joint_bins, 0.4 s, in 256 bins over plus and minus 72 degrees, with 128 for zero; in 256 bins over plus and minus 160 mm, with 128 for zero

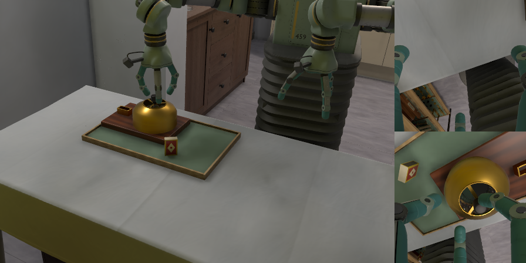R joints 101 59 -99 89 -118 111 -31, 505 -395 898, -2 4 -100, -91 -42 0, 58, tips 0 -37 146, 32 18 147, -32 18 147. L joints 103 19 -92 103 -113 109 -41, 450 34 932, 0 0 -100, 0 -100 0, 142, tips 0 82 147, 71 -41 147, -71 -41 147. Torso joints 264. Base. Camera 1531 49 1408, -83 -26 -49, -32 95 4

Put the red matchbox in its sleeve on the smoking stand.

119 103 134 91 136 130 147 125 128 128 128 128 128 128 128 128 128 128 128 128 128 128 128 128 255 128 128 128 128 128 128 128 128 128 128 128 128 128
